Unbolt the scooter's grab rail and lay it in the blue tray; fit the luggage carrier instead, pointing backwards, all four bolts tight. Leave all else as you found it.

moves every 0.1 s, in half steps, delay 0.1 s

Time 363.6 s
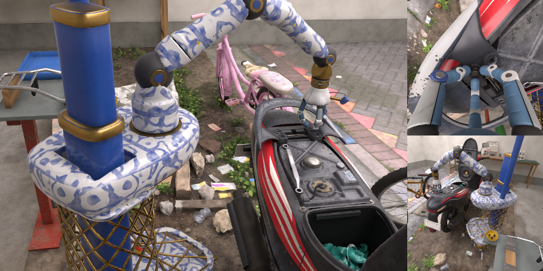C529 R600664564500600500416500445020t500483647i516509646m484509647e534558547

R500502500t500505500i496498500m504498500
Rt500501500i496498500m504498500
Rt500503499i498498499m503498499
Rt500506497i493496496m507496496
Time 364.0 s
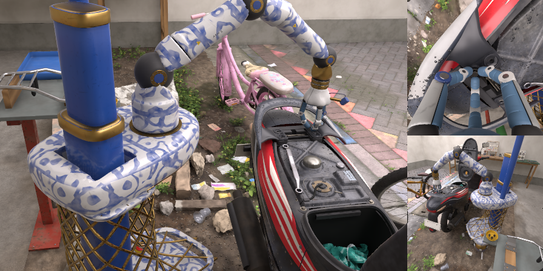C529 R600664564500600500417500445011t500486647i512507646m489507647e534558547

Rt500511494i489493492m511493492
R500500500500498500500i489493493m512493492
R500498500500460500500m511494493e506500482
R500498500500412500500
R500498500501388502500m510494494
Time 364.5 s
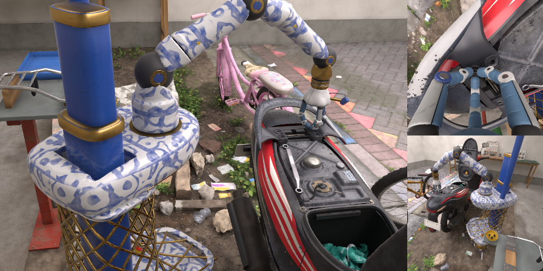C529 R600664565500600500430500428009t500487646i510507645m490506645e535558544

R500498500501382502500
R500498500502380499500
R498498501502382499500e510502465
R498498501501380502500
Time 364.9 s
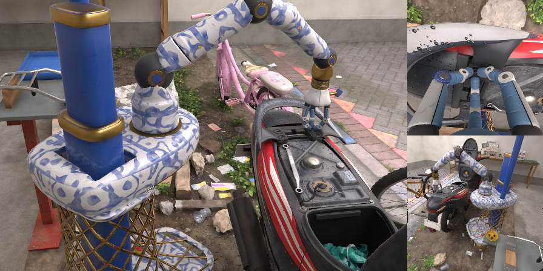C529 R600664565501600500523500403009t500488646i510507645m490506645e537559538

R500498500501382502500
R500498500500382500500i491491494
R497498500502380499500e510508465
R497498500501380502500
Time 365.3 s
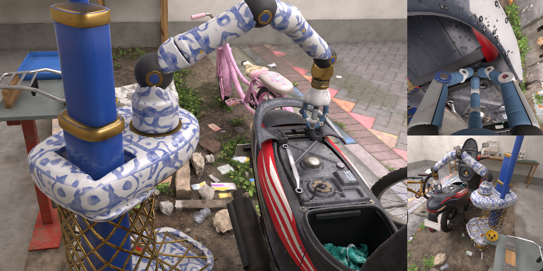C529 R600664565500600499585499447009t500488646i510507645m489506646e539560531

R498496501501380502500
R498498501501382502500
R497498500501382502500e509514468
R497496500500380500500
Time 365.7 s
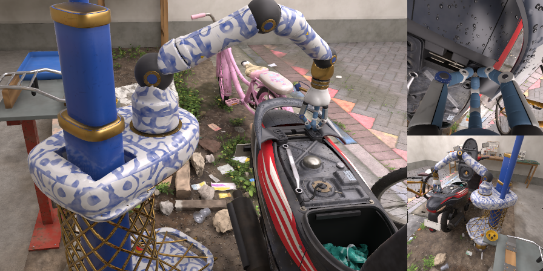C529 R600664565500600500590500543009t500488646i510507645m489506646e541563525

R497498500502380499500
R497498500500382500500
R497498500500382500500e509520474
R497498500501382502500
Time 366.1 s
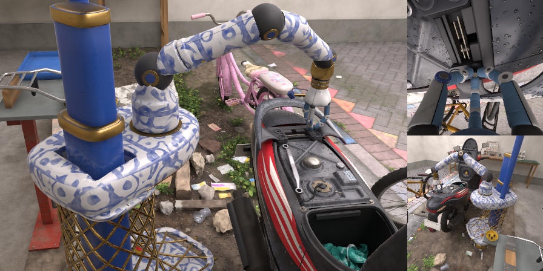C529 R600664565501600500533500595009t500488646i510507645m489506646e543567519

R499498498501382502500
R497498500500380500500e507522478
R497498500500380500500
R499496498500382500500
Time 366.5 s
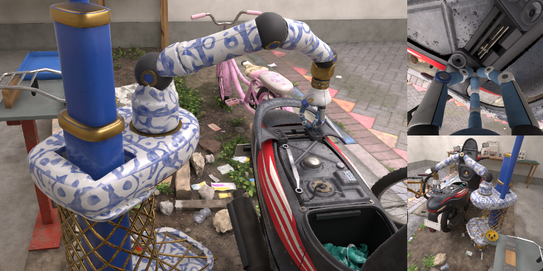C529 R600664565500600500446500584009t500487646i510507645m489506646e544571514

R497498500500382500500i492491494m513495493e507520483
R498498501502382499500
R498500501502386499500
R500500500500422500500t500507497i496496498m509497496
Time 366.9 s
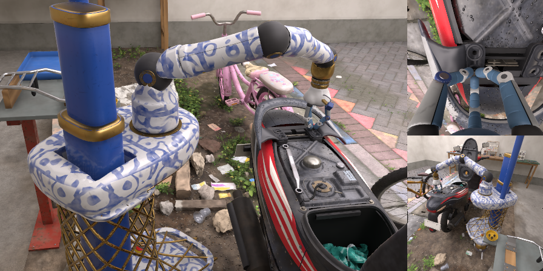C529 R600663565500600500401500512005t500489645i509503644m491504644e545575510

R499504498498468501500t500502499i497501499m502499499
hold
Rt500502499i495499498m504498498
R500500500500500500500t500503498i495498497m505497497
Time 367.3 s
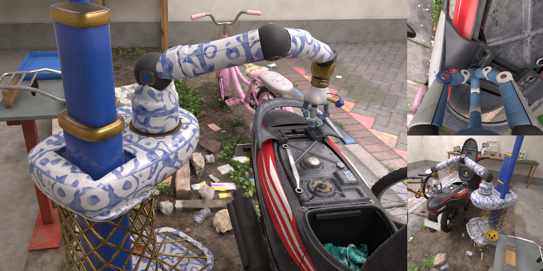C529 R600663565500600500401500486001t500491644i508504643m493504644e545576510

Rt500504498i494497496m506496496
Rt500505498i493497496m507496496
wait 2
Rt500502499i495498497m505497497
Rt500496501i500501500m499500500
Rt500491502i507504502m493504502
Rt500489503i509505503m491505503
Rt500490503
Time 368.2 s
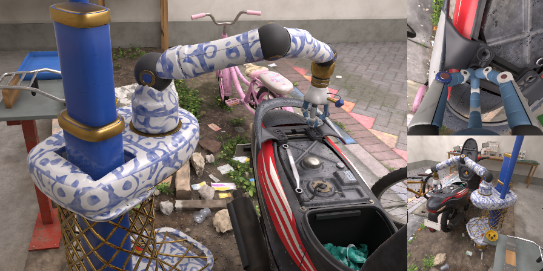C529 R600663565500600500401500487008t500487645i510506644m490506645e545575510

Rt500496502i504503502
R500498500500532500500
R500496500500580500500
R500492500500610500500t500501499e495480512
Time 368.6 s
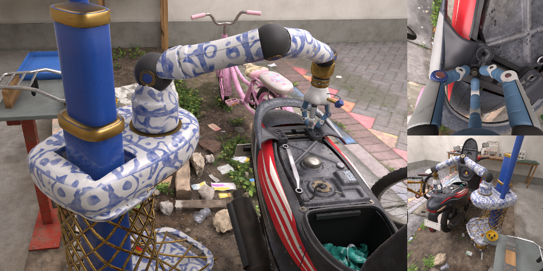C529 R600663565500600500400500505021t500481647i516509647m485509647e545574512

R500490500500618500500
R499494498500618500500
R498498501498620501500
R500500500498622501500e494484521
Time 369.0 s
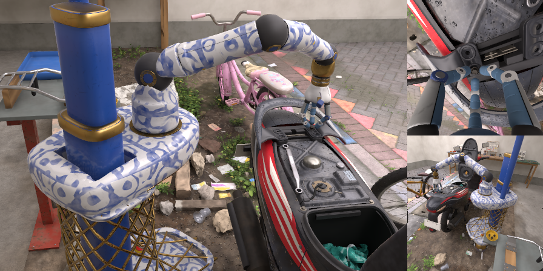C529 R600662565500600500440500580021t500482646i516509647m484509647e543568516

R500500500500618500500
R500498500500618500500
R500498500500620500500
R500500500500618500500e493484522
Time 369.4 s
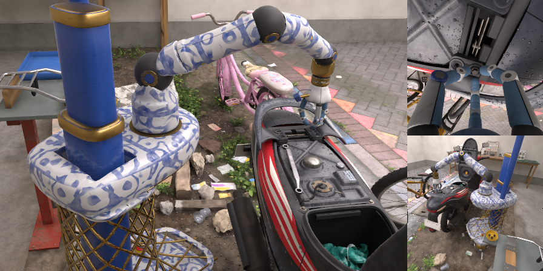C529 R600662565500600500526500597021t500482646i516509647m484509647e542564521

R500500500498618501500
R500500500498618501500
R500500500500620500500
R500500500500620500500e491486523
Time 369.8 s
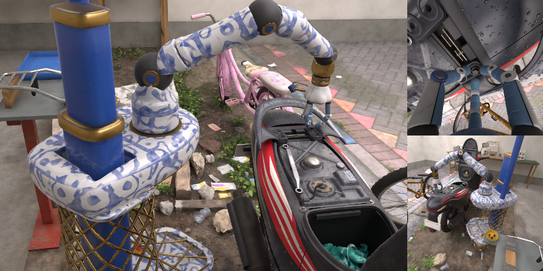C529 R600662565500600500591500541021t500482646i516509647m484509647e540561526

R500500500500620500500
R500500500497620500500
R500500500497618500500
R500500500500618500500e493492525
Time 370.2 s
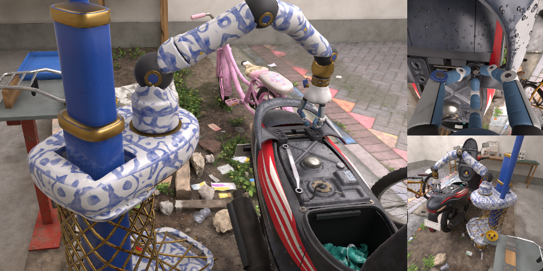C529 R600662565500600500589500454021t500482646i516509647m484509647e538559533

R500500500500618500500
R500500500500620500500
R500500500499620498500
R500500500497618500500e491498529
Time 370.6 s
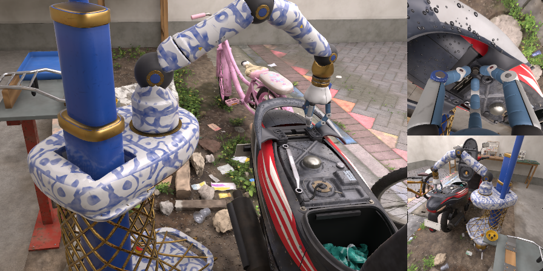C529 R600662565500600500508500400021t500482646i516509647m484509647e536557539

R498502501498618501500
R500506500500618500500
R500506500499620498500
R500508500497586500500
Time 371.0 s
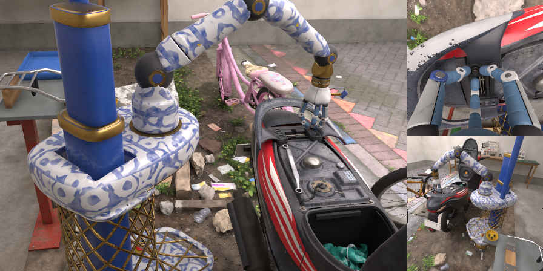C529 R600663565500600500435500424021t500482646i516509647m484509647e534557546

R500508500498540501500i499499500
R499506498500510500500t500504500i495497500m504498500
hold
R500502500t500504501i495497500m504497500
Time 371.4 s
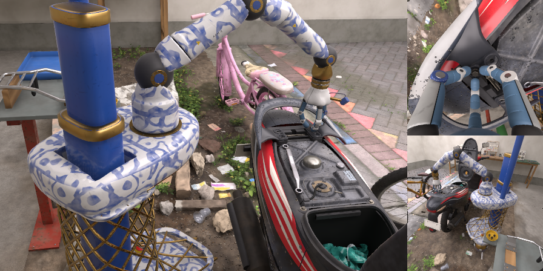C529 R600664564500600500416500446017t500484646i514508647m486508647e534558548

Rt500500501i499499499m502499499
Rt500503498i495497497m504497497
Rt500506496i490494494m509495495
Rt500510495i486492492m512493493
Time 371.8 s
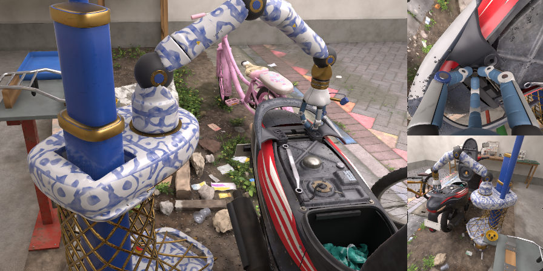C529 R600664565500600500416500445011t500486646i511507646m489506646e534558548

hold
R500498500500468500500i488492493
R500498500500420500500i489492493e508498472
R500498500501390502500
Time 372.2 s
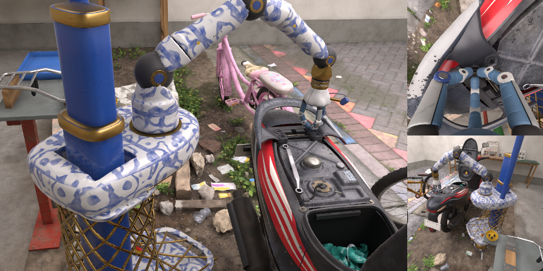C529 R600664564500600499427500432009t500487646i510507646m490505645e535558546

R500498500503382500500i489491493m511495494
R500498500503382500500
R498498501500382500500
R498498501500382500500i490490493e511504467
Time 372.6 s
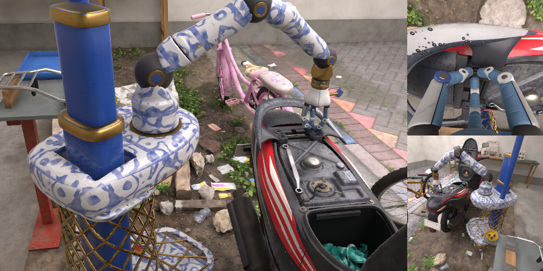C529 R600664564500600500518500402009t500487646i510507646m490505645e537558539

R498498501501382502500
R500498500501380502500
R498498501503380500500
R498498501503382500500
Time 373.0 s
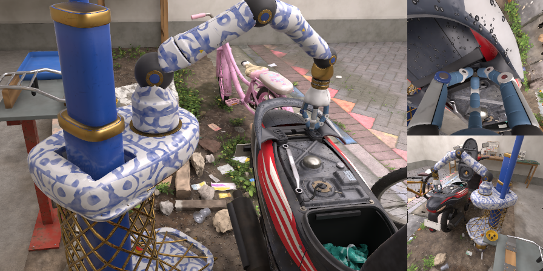C529 R600664564500600499582500443009t500487646i510507646m489506645e539560532

R498498501500380500500i490489492m511495494e510514465
R498498501500382500500
R497498500501380502500
R497498500501380502500
